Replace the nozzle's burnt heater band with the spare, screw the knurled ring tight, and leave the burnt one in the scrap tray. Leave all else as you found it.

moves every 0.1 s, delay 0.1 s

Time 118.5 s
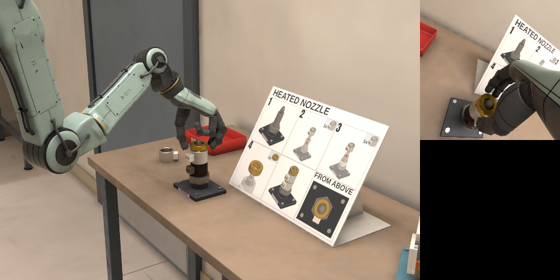C520 R492644635500600500599500514055t519519649i531593650m508593650r487548579e414619563

R500500500499540500500
R500501500499542501500
R500500501499533501500
R500499501499516500500
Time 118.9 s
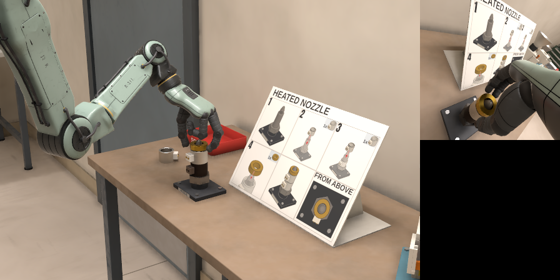C520 R492644635500600501589500455055t519519649i531593650m508593650r487548579e420615575

hold
hold
hold
Rt500504500i500497500m500497500
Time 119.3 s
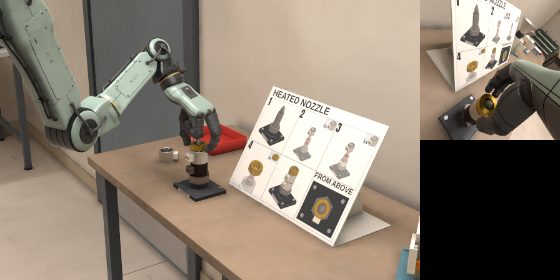C520 R492644635500600500582500443055t519519649i531593650m508593650r487548579e422614579

R500501500500499500500t500508500i500493500m500493500
R500500500500497500500t500510500i500490500m500490500
R500500499500495500500t500502500i500497500m500498500
R500500499500489500500t500506499i499498500m500498499r500500499
